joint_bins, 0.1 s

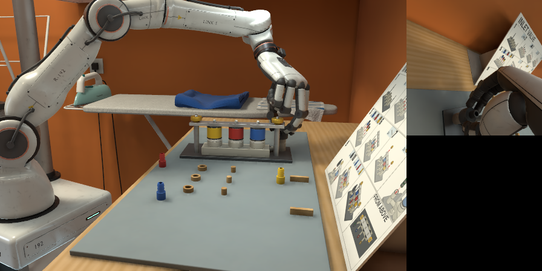R joints -53 35 63 -69 100 45, 563 445 85, -8 -18 -98, 93 -36 -1, 27, tips 21 42 177, 34 91 178, 9 90 178, -14 57 94, -30 56 84. Torso joints 368. Base. Camera 872 -499 320, -49 83 -26, 86 50 -1

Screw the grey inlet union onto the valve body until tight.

128 120 139 135 112 125 25 128 129 128 128 128 128 128 128 128 128 128 128 128 128 128 128 128 128 128
